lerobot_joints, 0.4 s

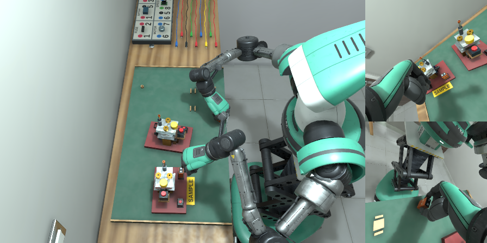R joints 60 49 -51 112 108 -102 -79, 356 -136 42, 0 0 -100, -78 63 0, 10, tips 15 29 124, 15 65 125, 7 44 67, -9 40 59, -21 40 54. L joints 66 47 -34 128 53 -108 53, 466 170 183, 0 0 -100, -100 0 0, 0, tips 21 -44 80, 18 -47 124, 6 -44 75, -10 -40 66, -22 -38 60. Torso joints 218. Base. Camera 485 662 1157, 2 -57 -82, -100 -3 0
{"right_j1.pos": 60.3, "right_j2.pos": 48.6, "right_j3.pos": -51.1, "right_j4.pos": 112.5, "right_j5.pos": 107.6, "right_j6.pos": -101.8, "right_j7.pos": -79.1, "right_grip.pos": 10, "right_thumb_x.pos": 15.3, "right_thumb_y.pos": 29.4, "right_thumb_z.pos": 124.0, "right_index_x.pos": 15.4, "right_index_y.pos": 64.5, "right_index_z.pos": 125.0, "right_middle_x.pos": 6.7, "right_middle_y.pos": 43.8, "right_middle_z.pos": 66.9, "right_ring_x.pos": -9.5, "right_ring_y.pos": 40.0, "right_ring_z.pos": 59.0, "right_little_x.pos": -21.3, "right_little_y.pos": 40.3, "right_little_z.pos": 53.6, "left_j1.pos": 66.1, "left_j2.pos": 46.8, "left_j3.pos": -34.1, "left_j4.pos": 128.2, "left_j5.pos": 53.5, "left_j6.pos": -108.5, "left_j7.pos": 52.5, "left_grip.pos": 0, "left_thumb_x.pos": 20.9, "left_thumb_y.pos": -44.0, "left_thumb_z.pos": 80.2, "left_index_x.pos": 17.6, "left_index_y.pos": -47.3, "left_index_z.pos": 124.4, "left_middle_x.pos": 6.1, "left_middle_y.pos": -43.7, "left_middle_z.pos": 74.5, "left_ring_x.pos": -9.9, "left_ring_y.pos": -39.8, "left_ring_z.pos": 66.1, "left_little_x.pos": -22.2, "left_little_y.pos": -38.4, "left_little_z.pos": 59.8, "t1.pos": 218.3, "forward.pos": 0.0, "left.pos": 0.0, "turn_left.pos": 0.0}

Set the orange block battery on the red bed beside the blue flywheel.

{"right_j1.pos": 63.9, "right_j2.pos": 46.7, "right_j3.pos": -49.0, "right_j4.pos": 108.4, "right_j5.pos": 108.6, "right_j6.pos": -101.2, "right_j7.pos": -72.3, "right_grip.pos": 0, "right_thumb_x.pos": 17.4, "right_thumb_y.pos": 56.4, "right_thumb_z.pos": 113.9, "right_index_x.pos": 19.4, "right_index_y.pos": 37.5, "right_index_z.pos": 114.0, "right_middle_x.pos": 6.8, "right_middle_y.pos": 43.9, "right_middle_z.pos": 62.8, "right_ring_x.pos": -10.5, "right_ring_y.pos": 41.5, "right_ring_z.pos": 56.1, "right_little_x.pos": -21.3, "right_little_y.pos": 41.3, "right_little_z.pos": 51.6, "left_j1.pos": 66.1, "left_j2.pos": 46.8, "left_j3.pos": -34.1, "left_j4.pos": 128.2, "left_j5.pos": 53.4, "left_j6.pos": -108.5, "left_j7.pos": 52.6, "left_grip.pos": 0, "left_thumb_x.pos": 21.1, "left_thumb_y.pos": -44.3, "left_thumb_z.pos": 80.4, "left_index_x.pos": 17.5, "left_index_y.pos": -48.3, "left_index_z.pos": 125.0, "left_middle_x.pos": 6.7, "left_middle_y.pos": -43.3, "left_middle_z.pos": 74.3, "left_ring_x.pos": -10.0, "left_ring_y.pos": -39.5, "left_ring_z.pos": 66.3, "left_little_x.pos": -22.1, "left_little_y.pos": -38.5, "left_little_z.pos": 60.1, "t1.pos": 218.3, "forward.pos": 0.1, "left.pos": 0.1, "turn_left.pos": 0.0}
